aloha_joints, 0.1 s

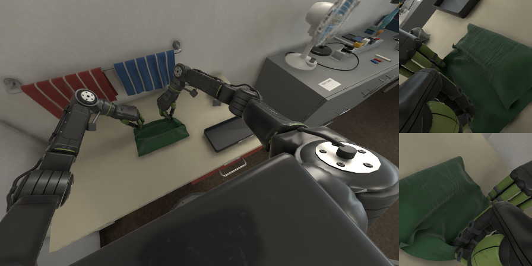R joints 62 21 -60 56 95 -79 -82, 554 -85 816, 6 5 -100, -25 97 3, 0, tips 16 41 124, 23 52 126, 4 51 125, -13 47 122, -28 49 110. L joints 56 15 -43 57 80 -86 -80, 552 76 818, 6 -5 -100, 24 97 -3, 0, tips 15 -46 121, 21 -53 125, 4 -50 124, -13 -47 122, -28 -49 109. Torso joints 392. Base. Head -26 57. Camera 87 -30 1347, 48 -23 -84, -44 -90 0
[0.977, 0.266, -0.745, 0.986, 1.398, -1.508, -1.400, 0.00, 0.015, -0.046, 0.121, 0.021, -0.053, 0.125, 0.004, -0.050, 0.124, -0.013, -0.047, 0.122, -0.028, -0.049, 0.109, 1.089, 0.358, -1.042, 0.969, 1.666, -1.374, -1.423, 0.00, 0.016, 0.041, 0.124, 0.023, 0.052, 0.126, 0.004, 0.051, 0.125, -0.013, 0.047, 0.122, -0.028, 0.049, 0.110, 0.392, 0.000, 0.000, 0.000, -0.450, 1.001]

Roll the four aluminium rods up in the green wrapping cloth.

[0.974, 0.271, -0.742, 1.006, 1.397, -1.506, -1.387, 0.00, 0.016, -0.053, 0.119, 0.020, -0.044, 0.122, 0.005, -0.048, 0.123, -0.013, -0.051, 0.122, -0.028, -0.053, 0.109, 1.099, 0.376, -1.076, 0.992, 1.698, -1.349, -1.401, 0.00, 0.017, 0.060, 0.116, 0.020, 0.039, 0.120, 0.004, 0.046, 0.122, -0.013, 0.047, 0.122, -0.028, 0.050, 0.110, 0.393, 0.000, 0.000, 0.000, -0.450, 1.001]
